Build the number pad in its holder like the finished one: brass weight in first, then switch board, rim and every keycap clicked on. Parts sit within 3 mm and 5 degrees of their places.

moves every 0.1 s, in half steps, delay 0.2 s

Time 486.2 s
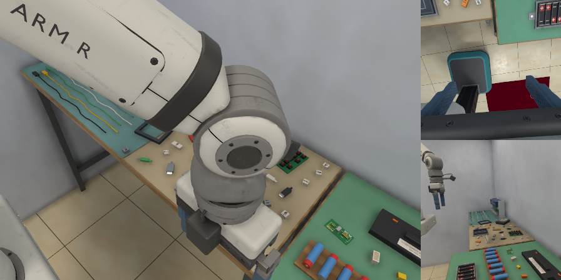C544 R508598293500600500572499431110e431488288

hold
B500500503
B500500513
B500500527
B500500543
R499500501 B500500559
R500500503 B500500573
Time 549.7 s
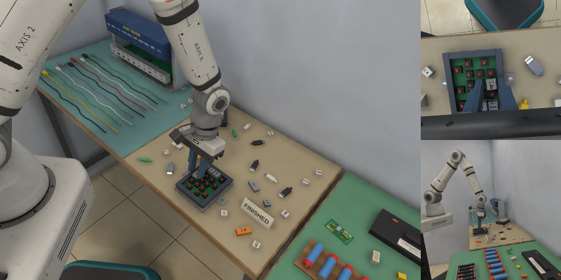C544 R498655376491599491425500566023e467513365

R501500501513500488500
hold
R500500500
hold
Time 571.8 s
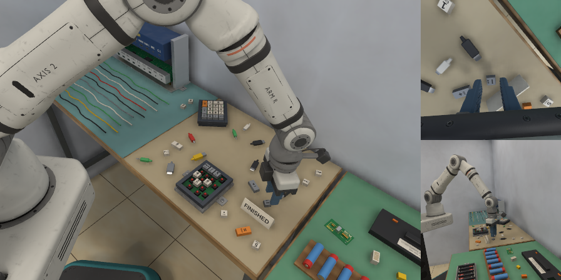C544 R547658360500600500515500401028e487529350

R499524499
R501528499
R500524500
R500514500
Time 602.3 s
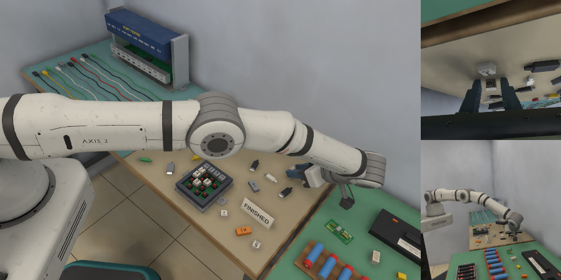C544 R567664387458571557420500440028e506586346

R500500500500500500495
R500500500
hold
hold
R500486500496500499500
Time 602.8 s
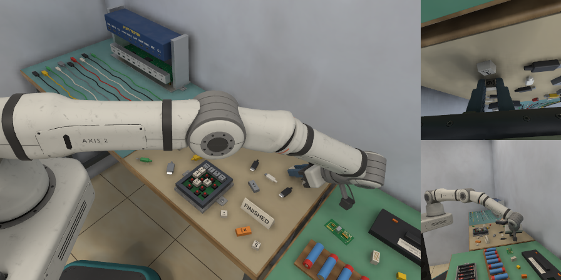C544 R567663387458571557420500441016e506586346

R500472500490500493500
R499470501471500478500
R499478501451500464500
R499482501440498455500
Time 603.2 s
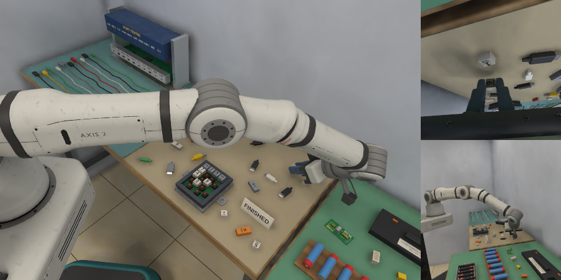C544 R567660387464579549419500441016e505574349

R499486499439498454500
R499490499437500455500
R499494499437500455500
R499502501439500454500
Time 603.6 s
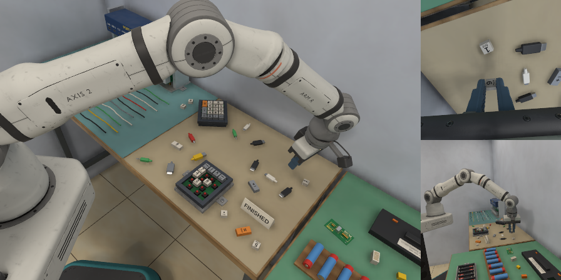C544 R567656387493599508420500440016e495548362

R500510500439500454500
R500514500440500455500
R501516501441500456500
R501518501453500462500
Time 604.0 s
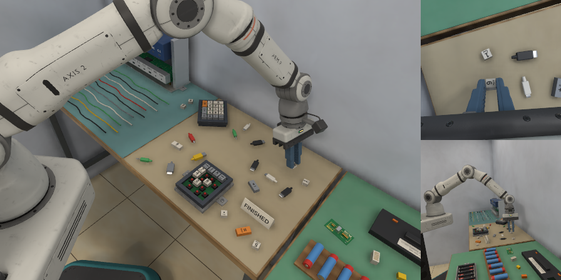C544 R567658387526590465420500440016e488545377

R503520500467500474500
R501520496482502487500
R500518497
R499512499499500499500
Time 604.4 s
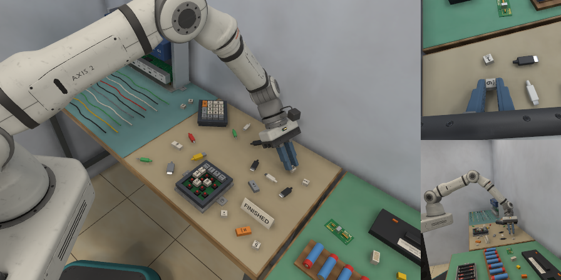C544 R567662388542571444420500440016e486554387

R500506500
hold
R500502500500500500514
hold
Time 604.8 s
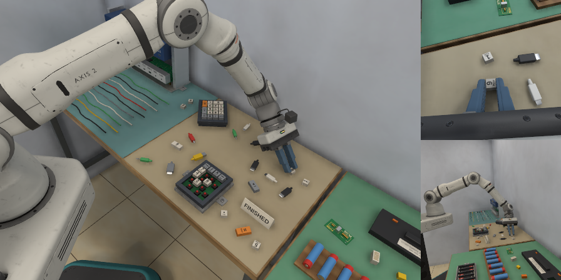C544 R567663388542571443420500440016e487555387

hold
hold
hold
hold
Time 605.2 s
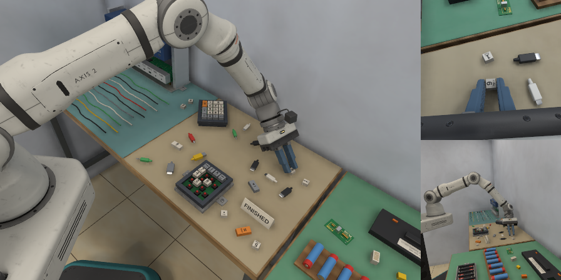C544 R567664388542571443420500440030e487556387

R501498499
R500490500
R500482500
R500472500
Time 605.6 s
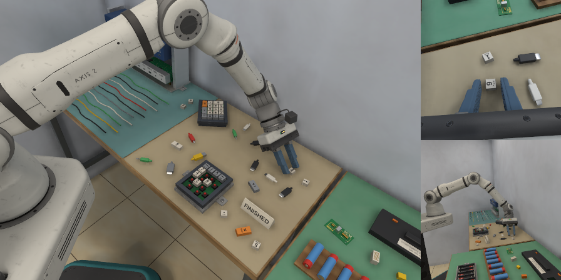C544 R567663388542571443420500440030e487555387

R499468499
R499478499
R500492500
hold
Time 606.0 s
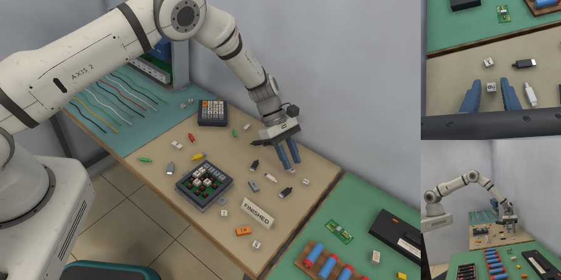C544 R567657388542571444420500440030e485551386

hold
R499500499522500517500
R499502499543500533497
R501498496556500541500
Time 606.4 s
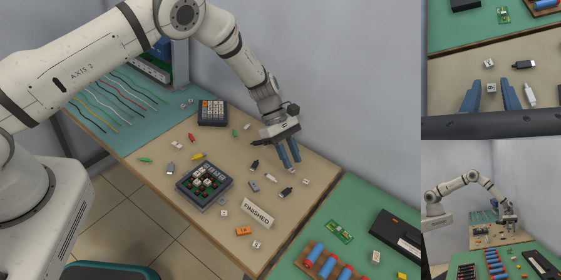C544 R567658388538576448420499440030e486549384

R501500499559500544500
R503500503559500544500
R503498503556500541500
R503498503536500526500
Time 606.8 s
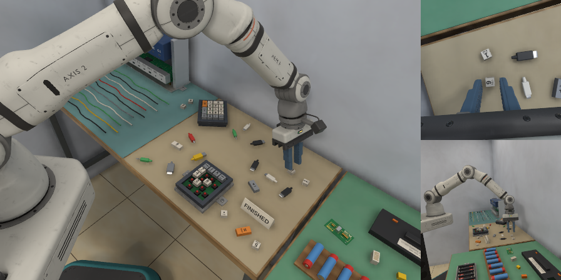C544 R567658387511598484420499440027e491545370

hold
R497500503
hold
R499502499
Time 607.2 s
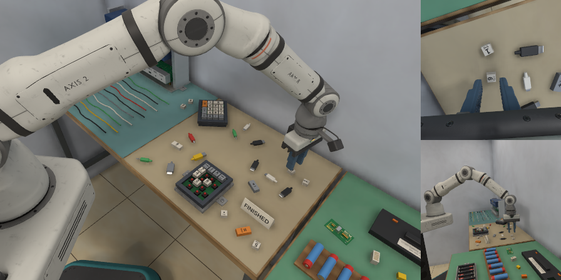C544 R567658388500600500420500440027e494547365

R499514501
R499526501
R499528501
R500524500
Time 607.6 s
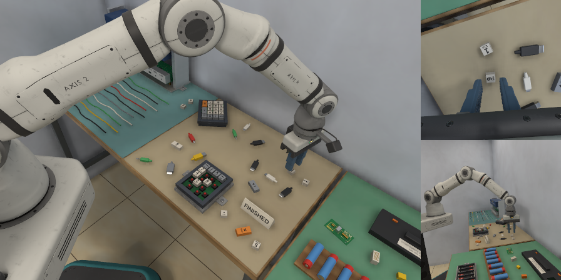C544 R567660388500600500420500440027e494548365

R500514500
hold
R500500500
R499500501500500500485
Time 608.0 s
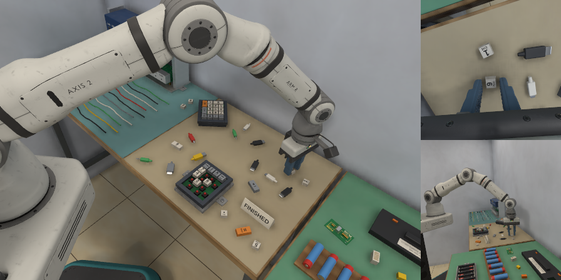C544 R567664388500600500420500440027e495550365

hold
R500500500
hold
hold
R500500500500500500495
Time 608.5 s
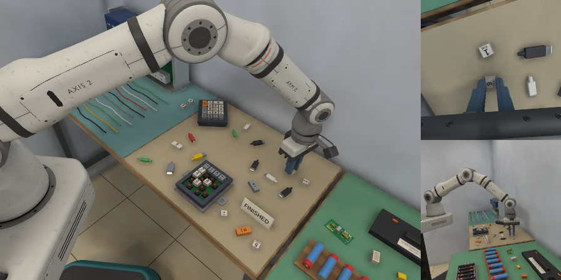C544 R567664388500600500420500440016e495551366

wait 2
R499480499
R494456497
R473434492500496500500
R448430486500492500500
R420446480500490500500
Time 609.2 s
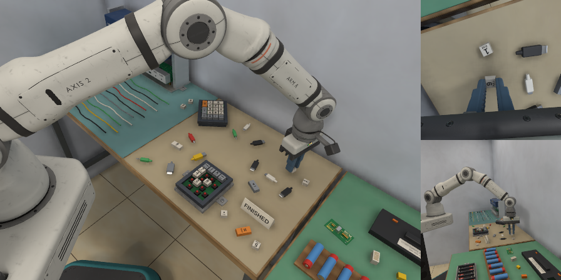C544 R564656387500600500421500439016e492543365

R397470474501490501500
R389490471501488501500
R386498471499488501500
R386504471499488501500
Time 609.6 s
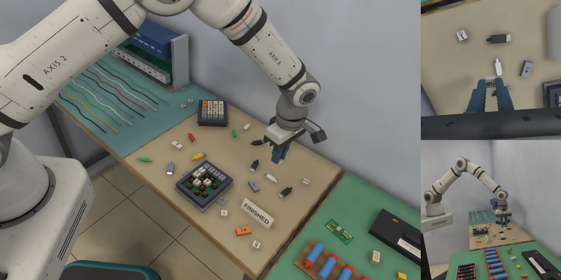C544 R547648383500600501425501434015e481525361

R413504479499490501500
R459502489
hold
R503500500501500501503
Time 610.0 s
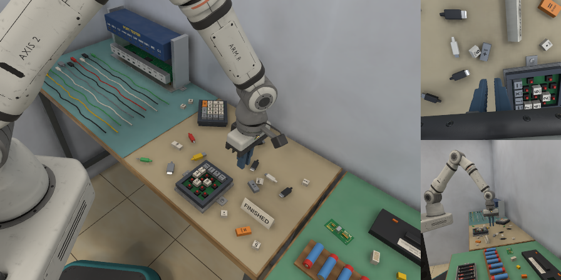C544 R526649378500600500430500428011e473516360

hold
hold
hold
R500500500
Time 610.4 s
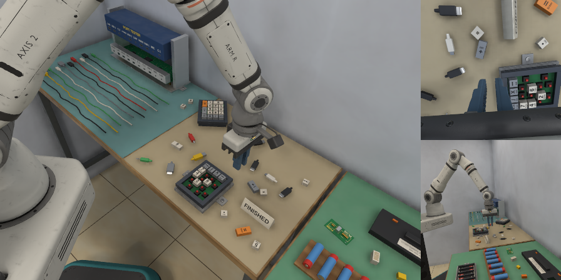C544 R527649378500600501430500428014e473516360

R509502495501498501517
R523508486506492506500
R534514481514478517500
R537516478523462533500
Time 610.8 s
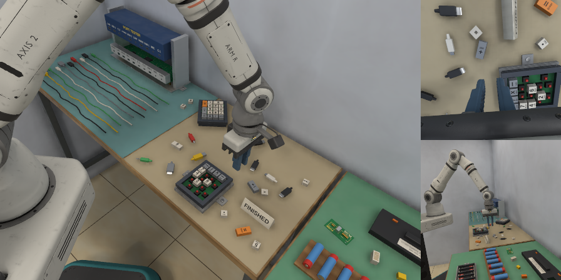C544 R528649377499600501431500427027e475518359

R534514481527450543500
R530514482527446549500
R527514485523446550500
R529516484517446553500
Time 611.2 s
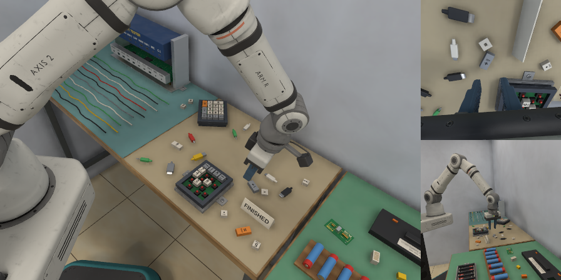C544 R535652373472595513456499410031e490534352

R529518481510450548500
R527522482505460540500
R519516488501474524500
R509508495500490511500
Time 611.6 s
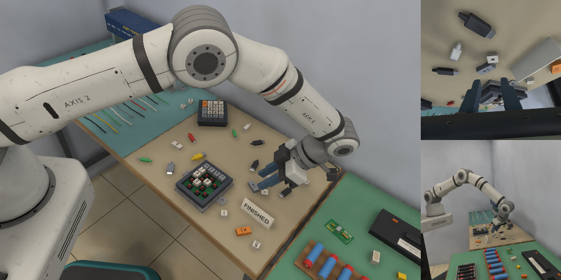C544 R542656369436576506492501400031e503565353

hold
hold
hold
R500514500497512500500
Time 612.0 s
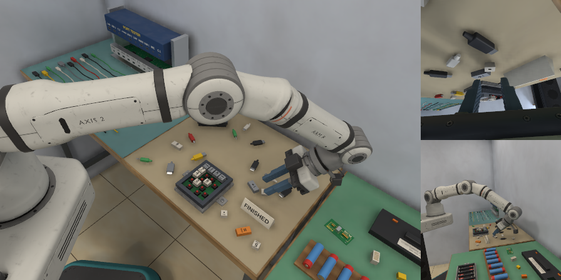C544 R544657368429571502499501400031e504572353

R504524499497522500500
R504530499500518500500
R503526500
R500516500
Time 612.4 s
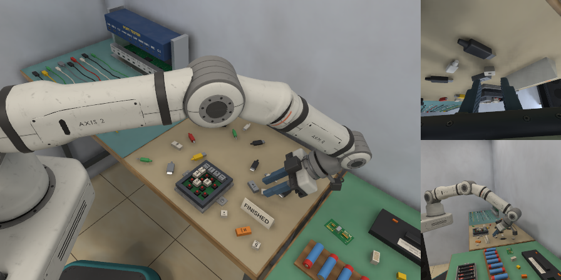C544 R544661367430571508489500401031e505575351

R500506500
hold
R500500500500500500483
hold
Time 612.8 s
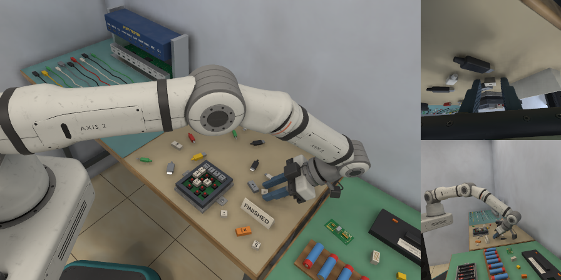C544 R544664367430571509488500401031e505577351

hold
hold
hold
hold
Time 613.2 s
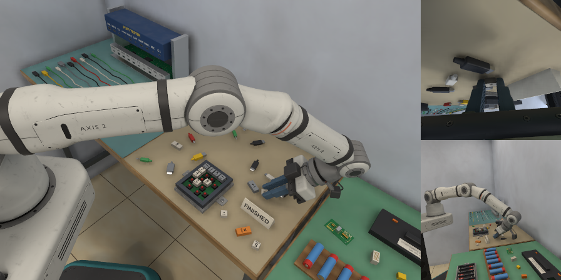C544 R544664367430571509488500401017e505577351

R500500500500500500495
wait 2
R497478503499504493500
R493458510497508483500
R483456519494516467500
R474472528490522455500
R471480533485526445500
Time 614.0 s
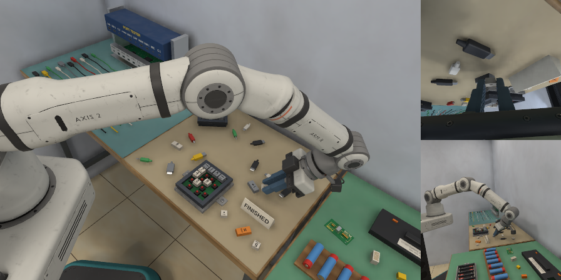C544 R542657370444582512479500402017e501559352

R468486536481530437500
R468492533477532436500
R471500528476528443500
R477502525475524451500
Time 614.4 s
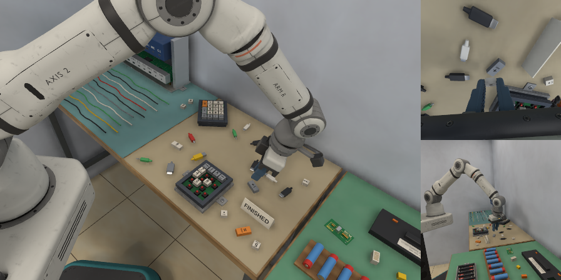C544 R536655377482598507461500408017e485529357

R481504524477522459500
R483504522478520463500
R483506519479518467500
R484504518479518470500
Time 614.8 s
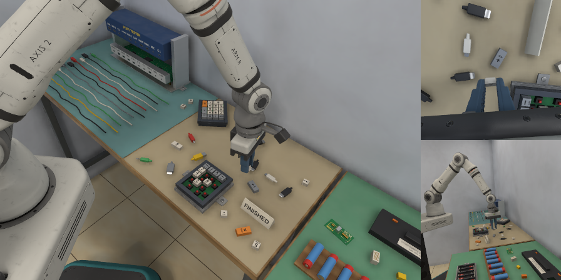C544 R531655383517598488445499417017e475521367

R483506519478518468500
R480512525471522464500
R477514528467524463500
R477516531468522464500
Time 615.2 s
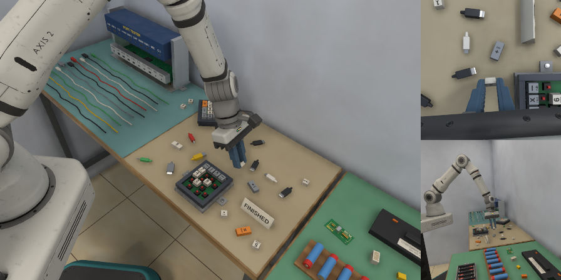C544 R527657387534589470435499424017e470523380

R475522529474518470500
R481524524481512480500
R491520511
R497514500499502499500
